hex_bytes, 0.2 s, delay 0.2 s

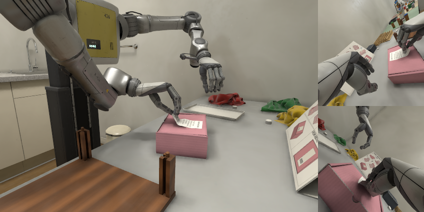R 55 169 605, 58 79 -18, 81 -58 8, 0, tips 18 45 134, 25 58 135, 7 55 136, -11 51 130. L 210 111 749, 6 97 -22, -24 23 94, 34, tips 15 -26 134, 24 -76 135, 6 -76 135, -11 -76 132. Base. Camera 1037, 0 24 97, 100 -1 0

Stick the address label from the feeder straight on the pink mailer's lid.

7F67FD805800800800FFF8008008008008008008008008008008008009A670B8D26EA82E93C973800800800800800800800800800800800800800800800
